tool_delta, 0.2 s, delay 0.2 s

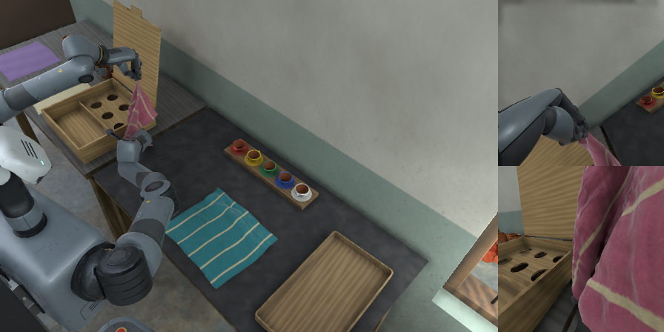R -445 1110 1162, -50 75 43, 62 -4 78, 0, tips 4 57 115, 22 34 117, 6 63 130, -14 65 121. L -369 794 1152, 20 96 21, -69 29 -67, 0, tips 14 -40 124, 23 -47 124, 6 -48 125, -13 -47 121. Base. Camera 1945, 0 73 68, 100 0 0

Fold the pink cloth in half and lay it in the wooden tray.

R517468509504502498500t516519489i499492495m500471486r500495499 L497511494501500500500t506476490i499511495m500507496r500500500 B500500499
